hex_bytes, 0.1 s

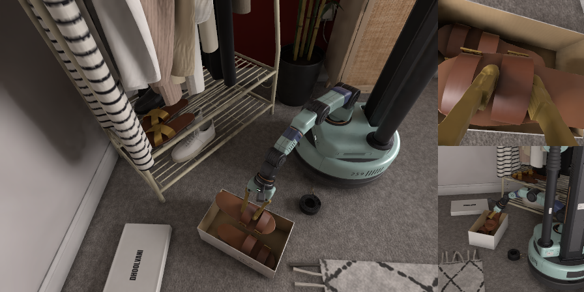R 42 801 371, -38 82 -43, -83 -9 55, 29. Camera 988, -7 76 65, 100 9 0

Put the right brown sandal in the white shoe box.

7847D28A27EF7D67F6BB1
